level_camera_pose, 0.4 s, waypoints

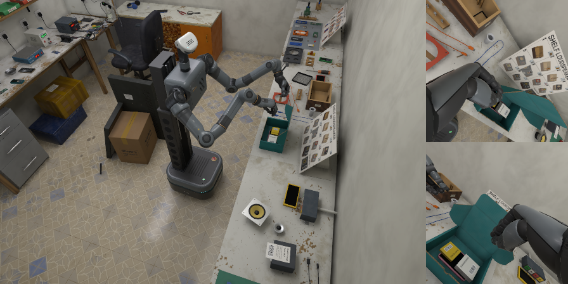R 310 1177 1248, 33 95 1, 94 -32 -9, 0, tips 15 39 123, 24 49 124, 6 50 124, -13 51 121. L 435 1216 1455, -11 27 -96, -62 -77 -15, 0, tips 16 -41 122, 24 -52 124, 6 -51 124, -13 -51 121. Base. Camera 2260, -4 76 65, 100 5 0
R578794562533595501594468491000t500500500i500500500m500500500r500500500 L609804614489527404438423485000t500500500i500500500m500500500r500500500 B500500500

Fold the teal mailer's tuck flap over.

R578794563534594499594466496000t500502499i500503500 L609804614488526404438422487000t501498500i500502499
